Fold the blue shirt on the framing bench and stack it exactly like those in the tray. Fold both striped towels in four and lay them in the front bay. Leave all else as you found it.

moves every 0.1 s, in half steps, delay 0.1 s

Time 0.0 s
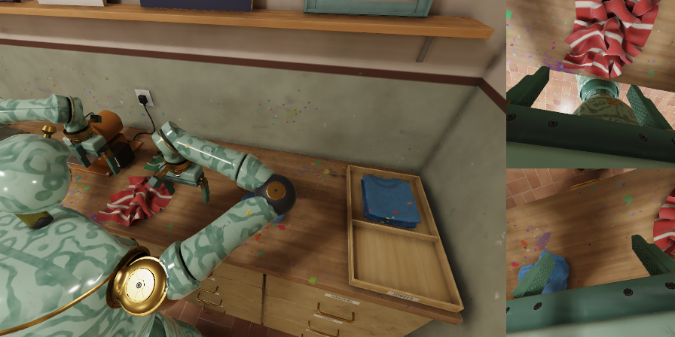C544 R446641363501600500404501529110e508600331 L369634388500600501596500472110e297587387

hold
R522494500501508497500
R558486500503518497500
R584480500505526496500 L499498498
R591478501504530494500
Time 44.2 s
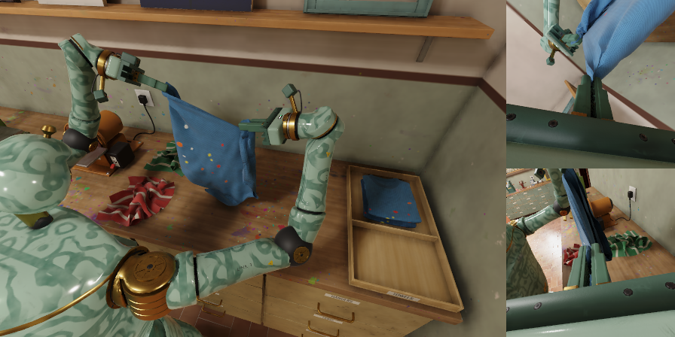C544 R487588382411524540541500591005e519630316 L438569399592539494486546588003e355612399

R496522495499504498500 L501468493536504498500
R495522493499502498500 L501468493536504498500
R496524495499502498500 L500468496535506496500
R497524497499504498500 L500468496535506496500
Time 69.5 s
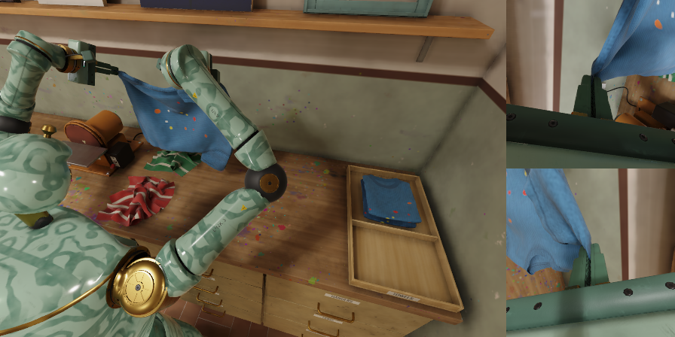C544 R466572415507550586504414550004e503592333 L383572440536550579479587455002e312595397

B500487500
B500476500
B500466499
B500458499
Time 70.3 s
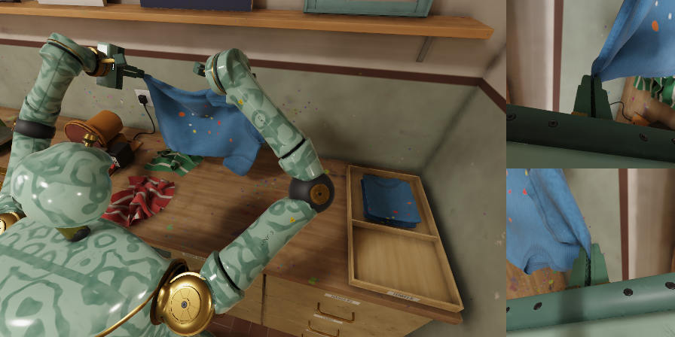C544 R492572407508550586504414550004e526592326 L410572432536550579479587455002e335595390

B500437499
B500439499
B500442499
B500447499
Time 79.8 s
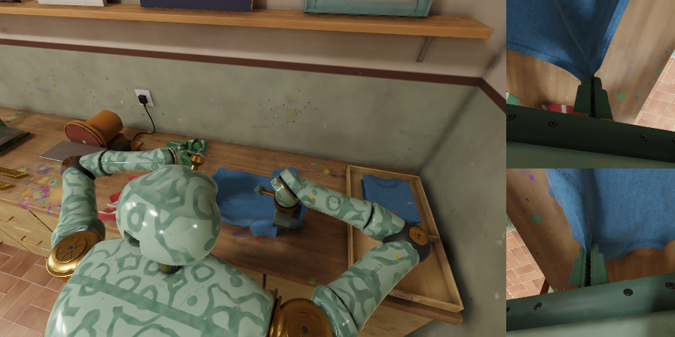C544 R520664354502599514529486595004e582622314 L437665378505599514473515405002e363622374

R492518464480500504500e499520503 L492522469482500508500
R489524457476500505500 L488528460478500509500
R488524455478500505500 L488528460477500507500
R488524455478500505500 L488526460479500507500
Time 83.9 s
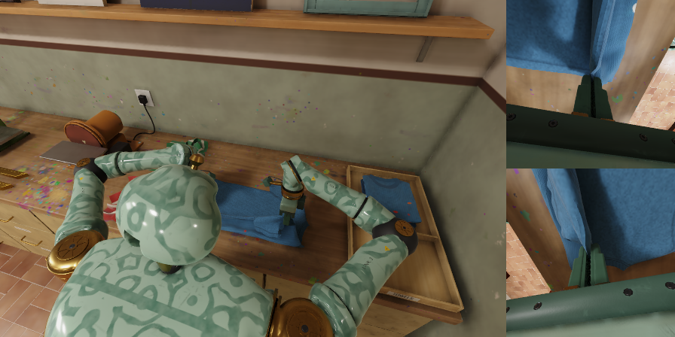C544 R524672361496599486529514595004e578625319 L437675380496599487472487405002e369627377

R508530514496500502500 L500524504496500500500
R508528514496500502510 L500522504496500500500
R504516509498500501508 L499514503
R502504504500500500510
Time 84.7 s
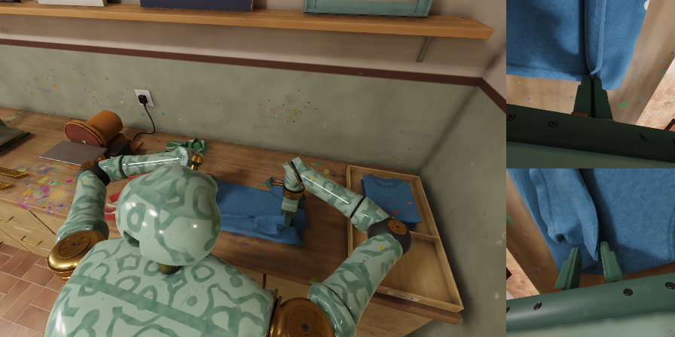C544 R526678365495598483529518594028e577628321 L438680381495599484472483405002e369631377

R500456500509500496500e506484493
R497458497509500496500
R481464495507500497500
R463466494508500499505
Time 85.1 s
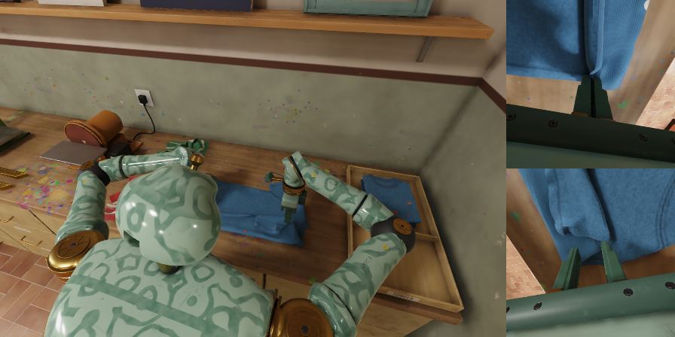C544 R525670365497599490529510595031e577624320 L438680381495599484472483405002e369631377

R453468491506500500500
R452468489506500498500
R452468489506500498500
R452470489507500497505
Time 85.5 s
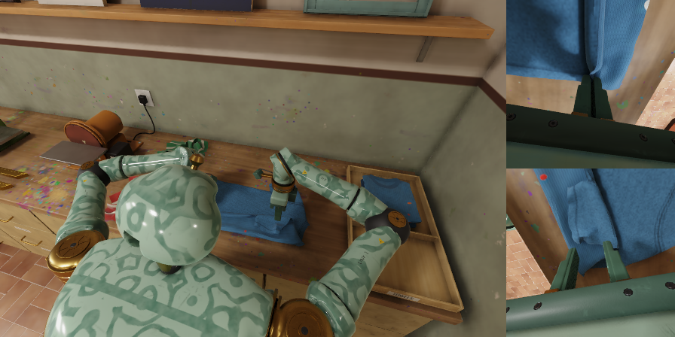C544 R516663363499600495529506595036e574621323 L438680381495599484472483405002e369631377

R453470491508500499500
R456470492506500500500
R472482494
R490492496
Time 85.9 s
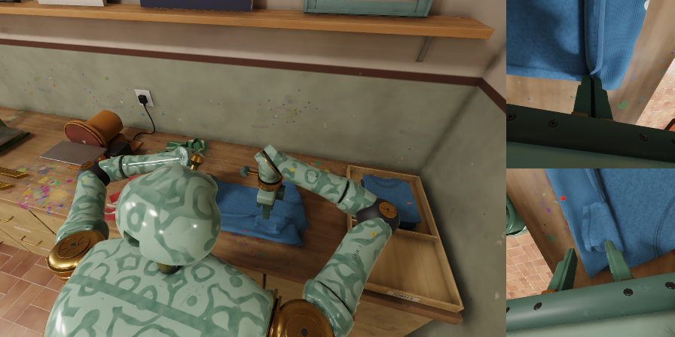C544 R507657362500600499529500596041e569618328 L438680381495599484472483405002e369631377

R499498498
hold
R502502499
R512520493
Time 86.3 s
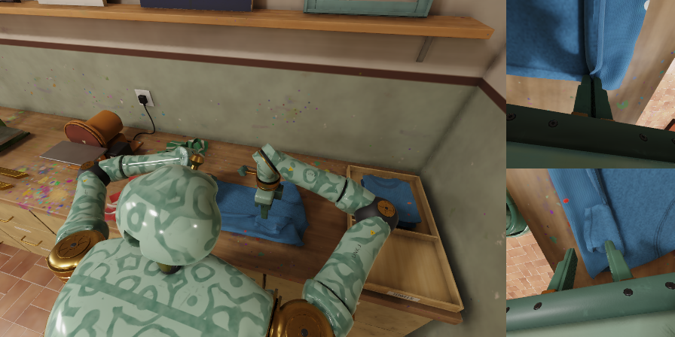C544 R506657361500600499529501596041e568617329 L438680381495599484472483405002e369631377

R523540488
R530550483
R530552483
R530552483
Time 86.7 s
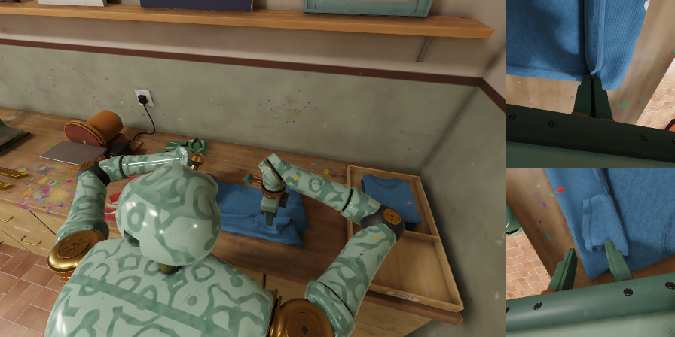C544 R511665359500600499529501596041e572622325 L438680381495599484472483405002e369631377

R526550485
R518542491
R507534497
R499528498e501524497
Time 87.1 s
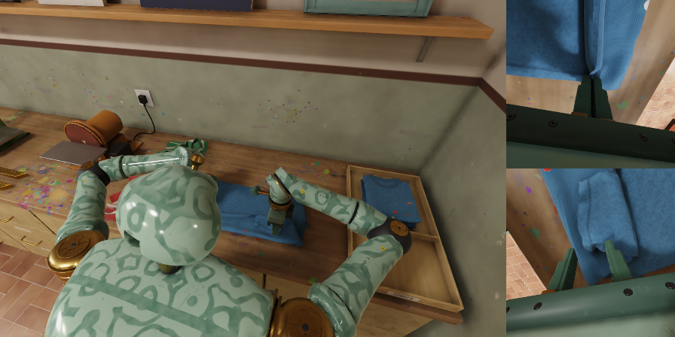C544 R516675357500600499529501596041e577628321 L438680381495599484472483405002e369631377

R499528498
R499524498
R500518500502500499490
R499510498
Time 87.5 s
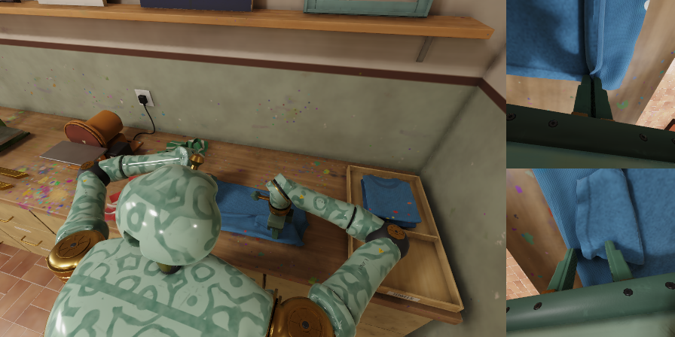C544 R516680357500600499529501596040e577632320 L438680381495599484472483405002e369631377

R498504496500500500490
R498500496
R498498496500500500490
R498498496
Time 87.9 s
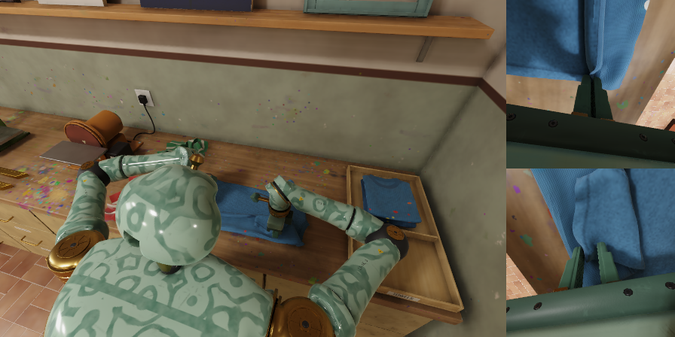C544 R516682357500600500529500596011e577633320 L438680381495599484472483405002e369631377

R500498496500500500495
R500500496500500500495
R498500496
hold
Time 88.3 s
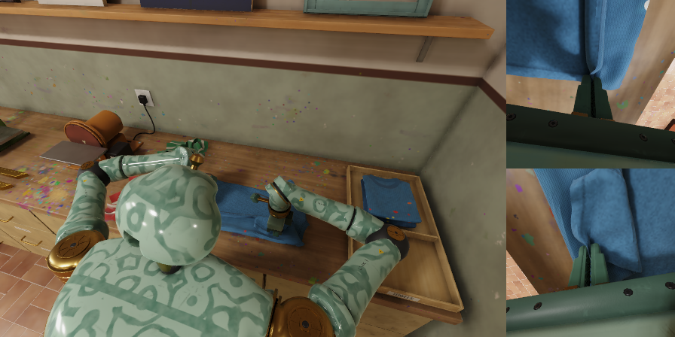C544 R516682356500600500529500596004e577633320 L438680381495599484472483405002e369631377

R499498498
hold
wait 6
R499482498
R498464496
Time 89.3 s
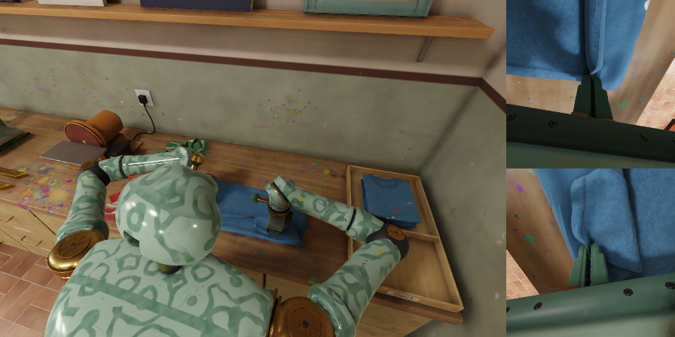C544 R515681356500600500529500596004e577633320 L438680381495599484472483405002e369631377

R498456496
R498456496
R500458496
R498460496
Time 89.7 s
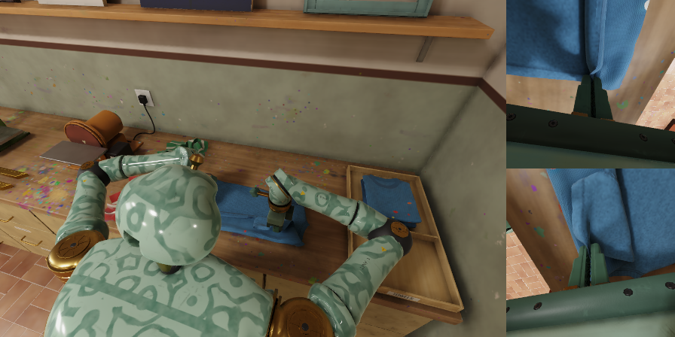C544 R515672355500600500529500596004e577628320 L438680381495599484472483405002e369631377

R498474496
R499488498
hold
hold
hold
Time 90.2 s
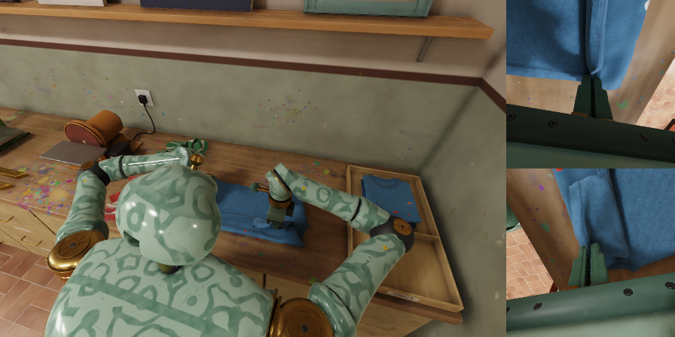C544 R515668355500600500529500596004e577625320 L438680381495599484472483405002e369631377

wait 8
R500484494 L500492494
R500466489 L497484486503500501500
R499458487 L495478483
R499458487 L495478483502500499500
R499458487 L496480484502500499500
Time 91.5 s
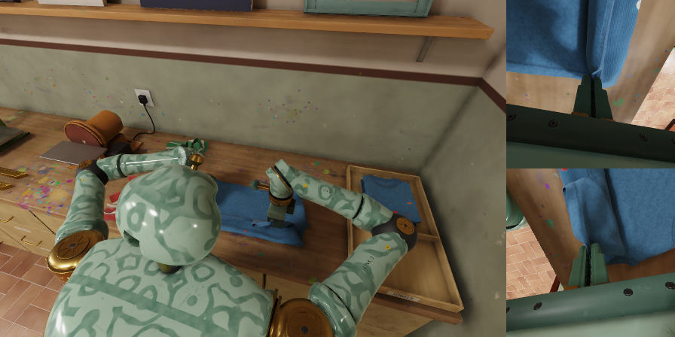C544 R515663353500600500529500596004e577622320 L437677379495599485472485405002e369629377

R498458486 L495480483504500498500
R498458479498500501500 L493480477
R496456474494500502500 L493482473
R494456470492500501500 L492484471e492494497
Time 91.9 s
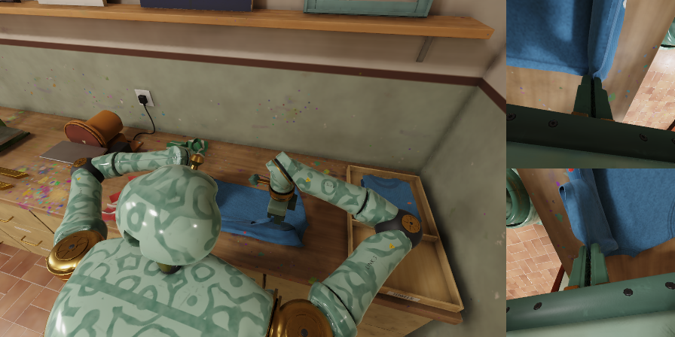C544 R515655351500600500529500596004e577617319 L436674376496599487472487405002e367626376

R492458469492500501500 L492486471
R492476469490500502500 L491490473498500501500
R492496469488500503500 L492496475496500502500
R492510471489500505500 L492502475494500502500
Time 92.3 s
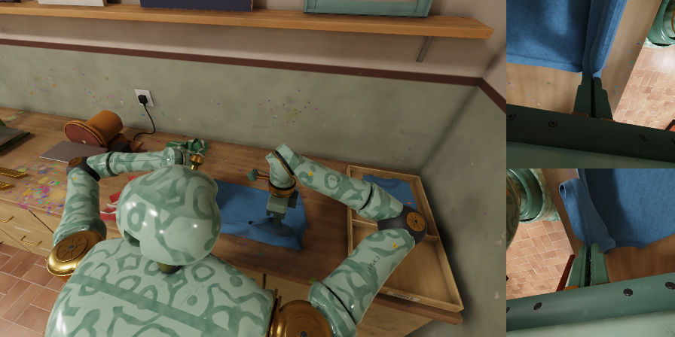C544 R513647344498600494529506595004e577612319 L435670370496599487472486405002e365624375

R491512473489500505500 L493504477494500502500
R492514475491500504500e502526504 L494504481
R493518477492500501500 L497504486
R494522481 L498504490
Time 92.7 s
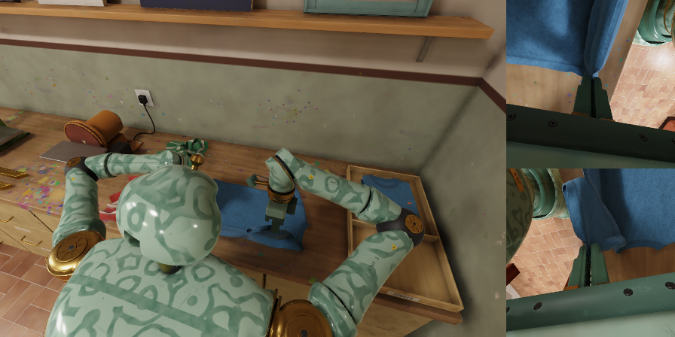C544 R512649339496599486529515595004e577616319 L433671365495599484472483405002e364624375

R495520483496500502500 L496502491
R497512488
hold
hold
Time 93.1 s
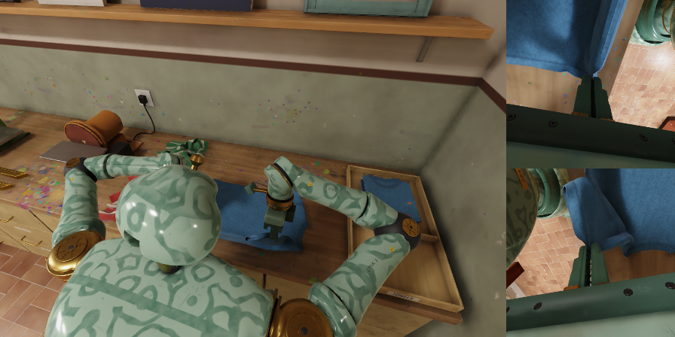C544 R511653336495598483529517594004e578620319 L433672363495599484472483405002e364624375

hold
hold
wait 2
R496484495496500502500
R492468492492500501500
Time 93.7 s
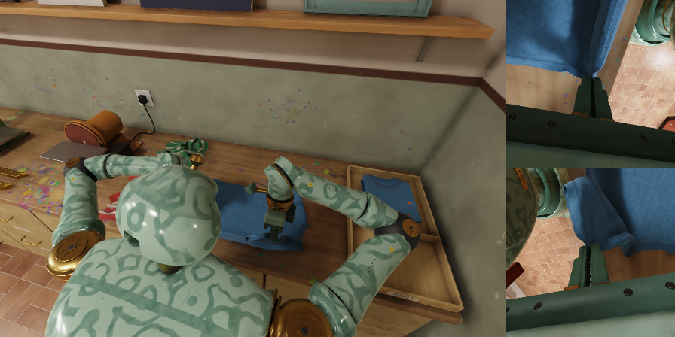C544 R511653335495598483529518594004e578620319 L433672363495599484472483405002e364624375

R491458489490500502500
R490462487490500502500
R491484478489500505500
R490508470487500505500
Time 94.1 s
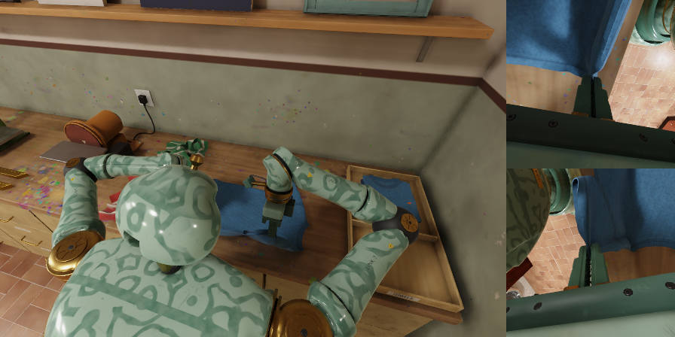C544 R509645333493597477528524593004e576617321 L433672363495599484472483405002e364624375

R490522465486500503500
R490524465486500503500
R493530473
R496532484
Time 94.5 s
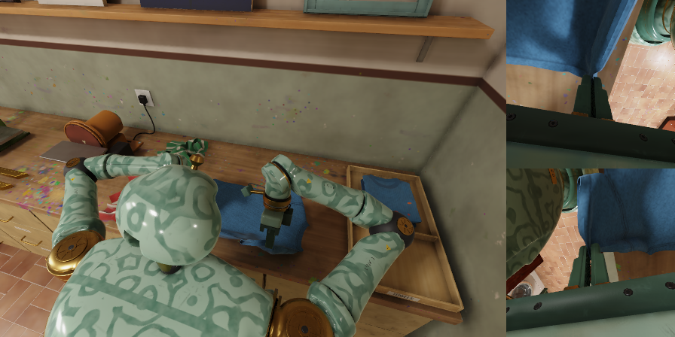C544 R507650326490594468527534590004e576622321 L433672364495599484472483405002e364624375

R502518506502500499500 L501498502
R509500527506500498500 L502498506
R513490538510500498500 L504496509
R513488538510500498500 L504496509
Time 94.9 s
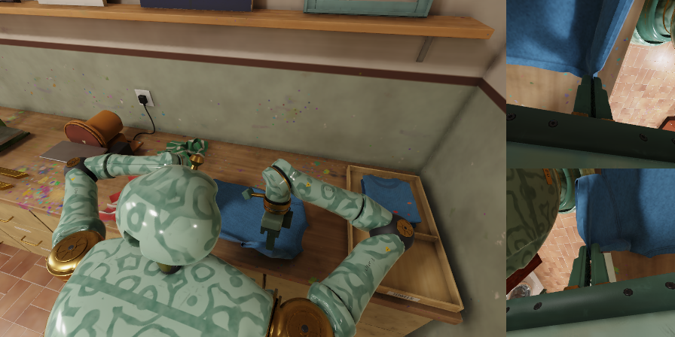C544 R508653329491595470528531591004e577624321 L433672364495599484472483405002e364624375

R513488538509500496500 L504496509
R513490538509500496500 L502496510
R514496540509500496500 L503498514
R516500543508500499500 L504500516
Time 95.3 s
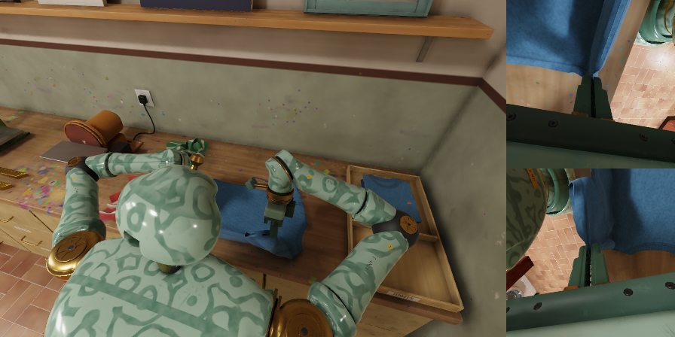C544 R511651337493597476528525593004e577619320 L434671367495599484472483405002e365624375

R516502543507500497500 L505502517
R516502545507500497500 L506502519
R514504544507500497500 L505502517
R514506544506500500500 L505504517
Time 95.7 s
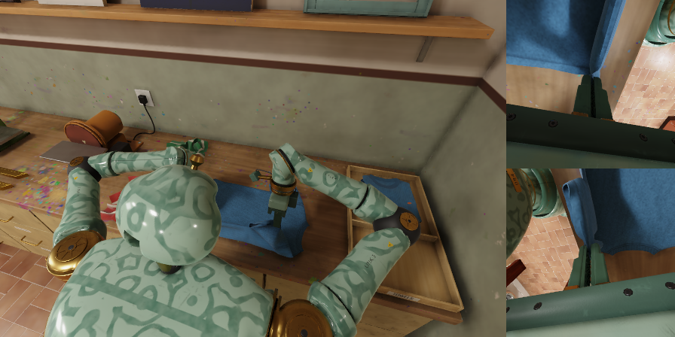C544 R514651346494598481529520594004e576616320 L435671371495599484472483405002e366624376

R513514542 L505506517
R514522540500500500500 L504508516
R513526536 L506510515
R511528537498500501500 L506510515
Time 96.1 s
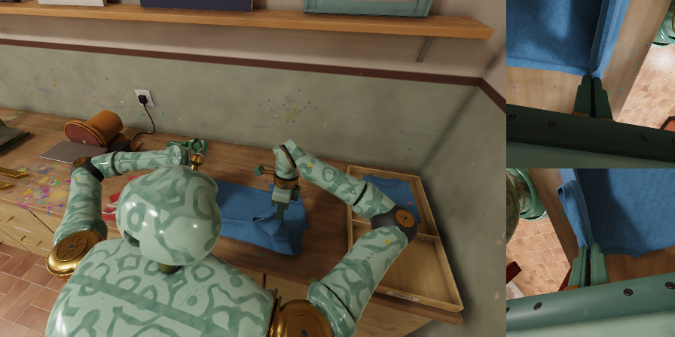C544 R517655355494598482528519594004e575616321 L436673374495599484472483405002e367625376

R511528537498500501500 L503510514
R511528537497500499500 L503510514
R510532530496500500500e490520513 L503510512
R507536523496500502500 L502512510497500499500
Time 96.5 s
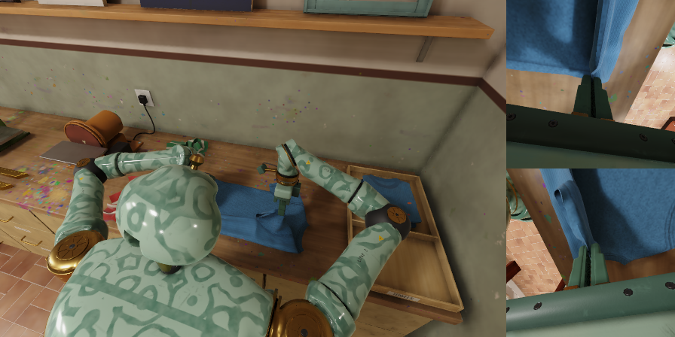C544 R519661363494598480528521593004e573618324 L437675377495599484472483405002e368627377

R506538519496500502500 L502512510496500500500
R506538519496500502500 L502512510496500502500
R507540521496500502500 L502512510
R506538519498500501500 L503510507498500501500
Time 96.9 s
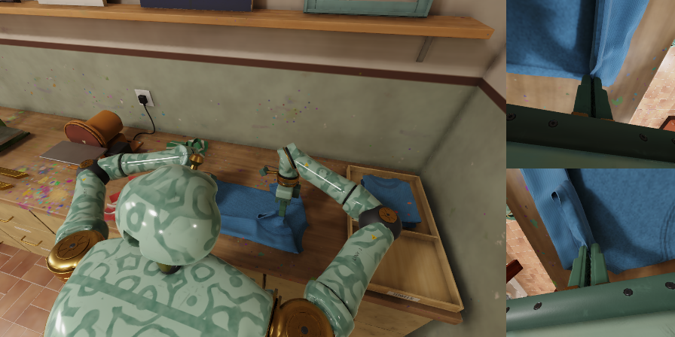C544 R521669367493597476528525593004e572623326 L437678380494598481472480406002e369629377

R503522512 L502506504
R502508504500500500500
hold
hold
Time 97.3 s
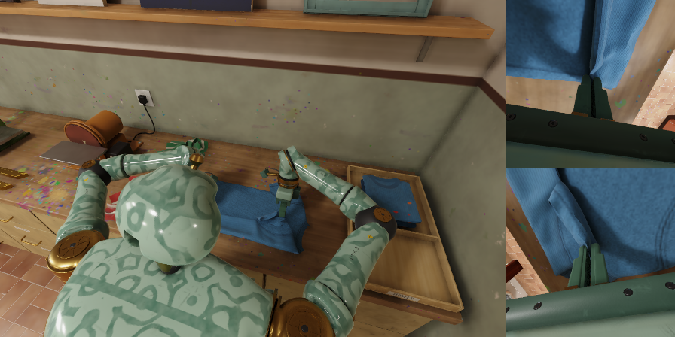C544 R521673370493597475528526592004e570625328 L437679381494598481472480406002e370630377

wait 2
R497484486502500499500
R492468475504500498500
R490460470504500498500
R490462470504500498500
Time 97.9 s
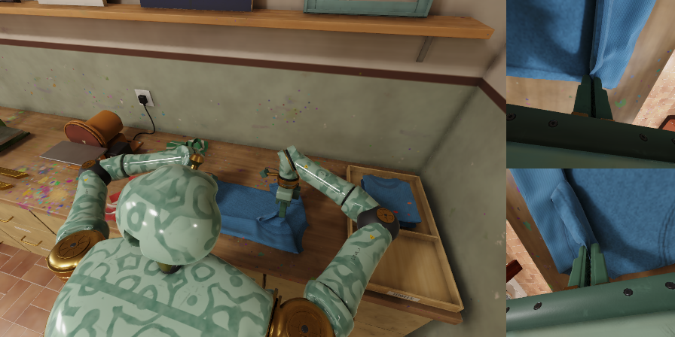C544 R521670367493597476528525593004e572624326 L437679381494598481472480406002e370630377

R492464469504500498500
R492464469504500500500
R488468466504500500500
R488472461
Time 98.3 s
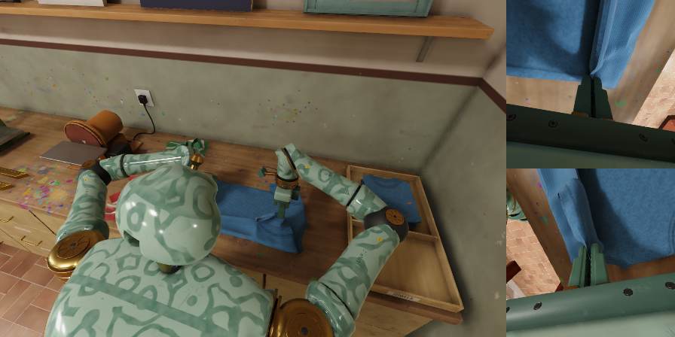C544 R519663361494598480528521594004e574620324 L437679381494598481472480406002e370630377

R488476461502500499500
R488476461502500499500
R488476460502500499500
R487478458502500499500
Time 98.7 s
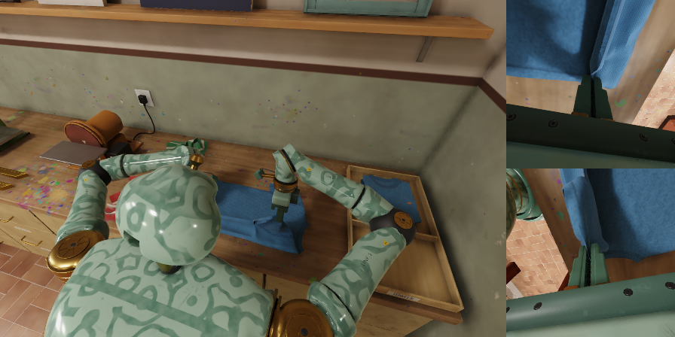C544 R517658355494598482528519594004e576619321 L437679381494598481472480406002e370630377

R485488452500500500500
R482496447496500502500e505516496
R481502443494500502500e504522498
R481506443494500502500e502522499
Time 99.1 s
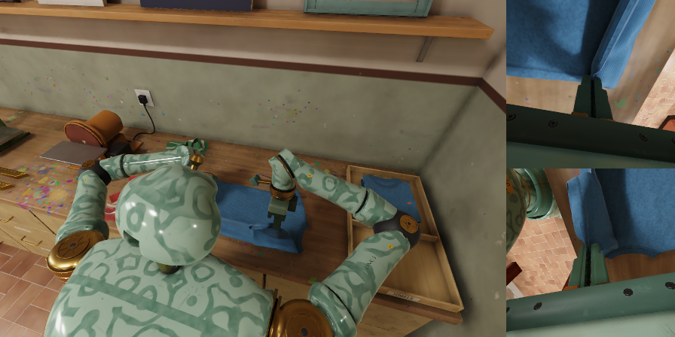C544 R513655344495598482529518594004e577619320 L437679380494598481472480406002e370630377

R485510452492500501500e501522502
R488514460490500502500
R490520465489500505500
R493518473491500504500
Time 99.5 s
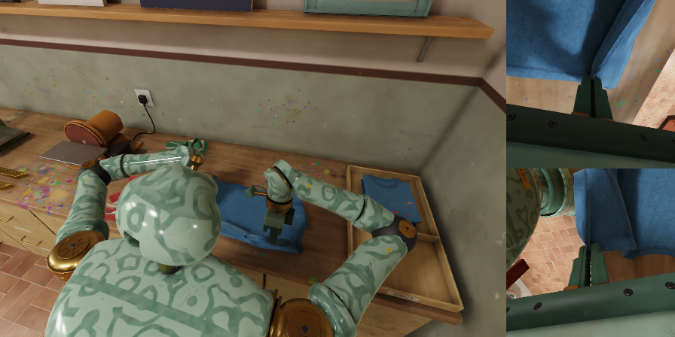C544 R510657334494597478528523593004e578624320 L437679380494598481472480406002e370630378

R501508497
R508500525
R512494540
R514494544498500501500 L500500500498500501500
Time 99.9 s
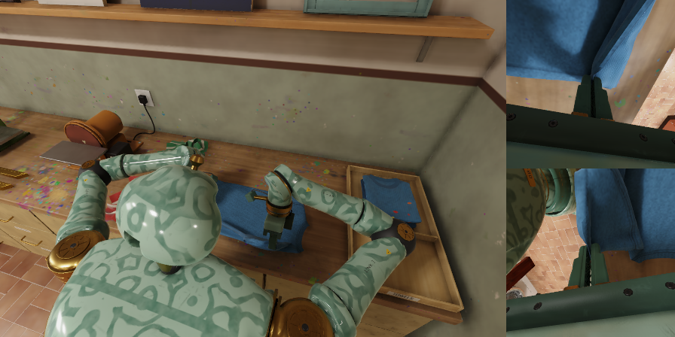C544 R510660333492596474528528592004e578626319 L437679380494598481472480406002e370630378

R516500550494500500500 L500498500494500502500
R518508553490500502500 L500498500488500503500
R519512557488500503500 L500498500486500503500
R518514555486500503500 L501500497486500503500
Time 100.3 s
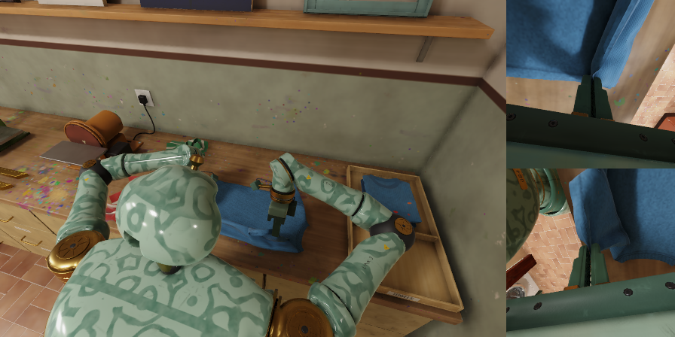C544 R513660343491595469528532591004e577623321 L437679381493597477473476407002e371630378

R516518545486500503500 L499500498488500503500
R513522536487500505500 L500500500488500503500
R510526530487500505500 L500498500489500505500
R510526529486500503500 L500498500489500505500
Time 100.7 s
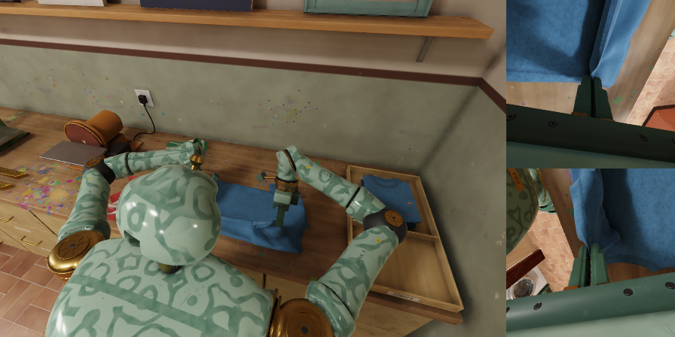C544 R517663353488591459526542587004e573623325 L437680381491594468473467410002e373629379

R510526529486500503500 L500500500489500505500
R510526529486500503500 L500500500488500503500
R510530524483500505500 L500500500488500503500
R508534520479498507500 L500500500486500503500
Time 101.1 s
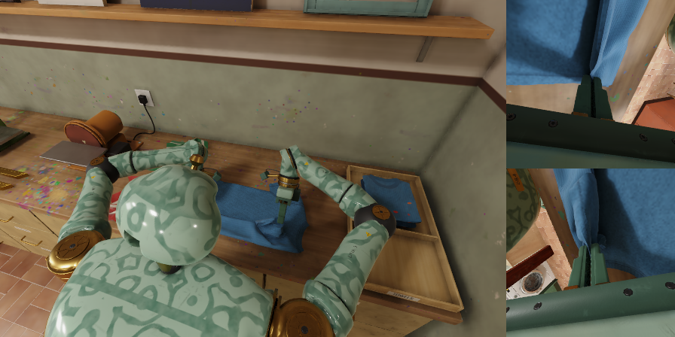C544 R519669360485585450525552581004e569624329 L438680381488591460474459413002e376629380

R507538521479500507500 L500502500484500504500
R506536519481500506500 L500502500484500504500
R505522511488500503500 L500500500491500504500
L499498498496500502500
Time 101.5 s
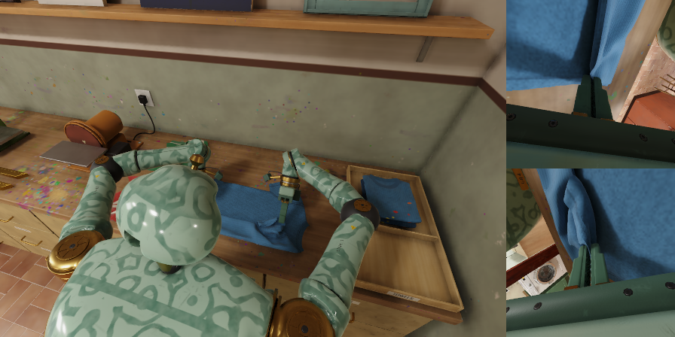C544 R520676364481576438522565572004e562626334 L438680381486586451476449418002e379629381

R499498498500500500500
hold
L500500500
hold
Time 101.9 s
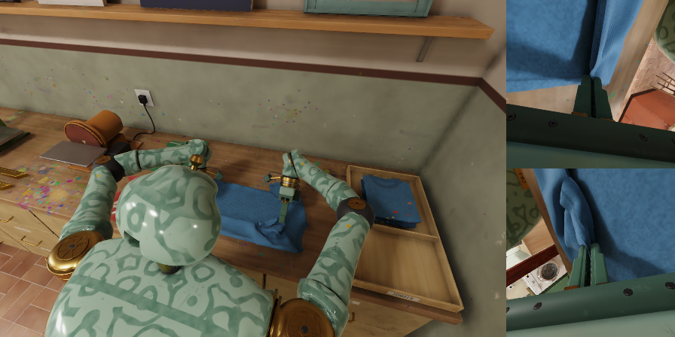C544 R520677365480574436521567571004e561626335 L438680381485585449476447418002e379629381

R500498500
R503498507502500499500
R504496516504500498500
R504494520504500498500
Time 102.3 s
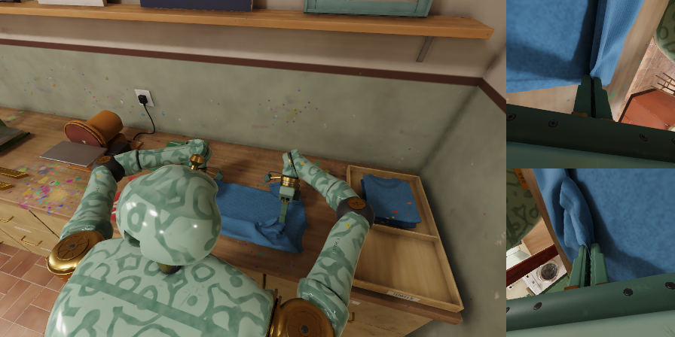C544 R520677366481575436521567571004e560626336 L438680381485585449476447418002e379629381

R502494521504500498500
R504500520
R503506518
R503508518
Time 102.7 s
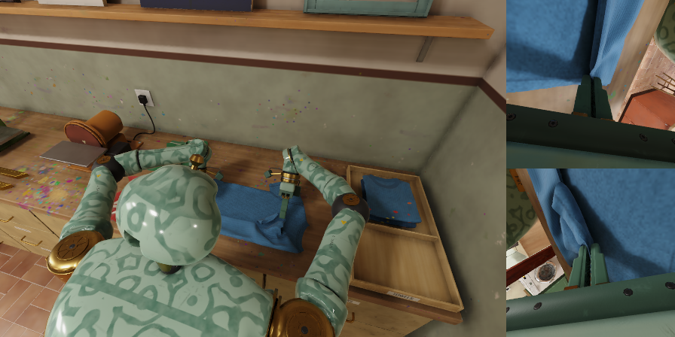C544 R521677370481576438522565573004e557625338 L438680381485585450476447418002e379629381

R502508516
R501504508502498499500
R501502502
hold
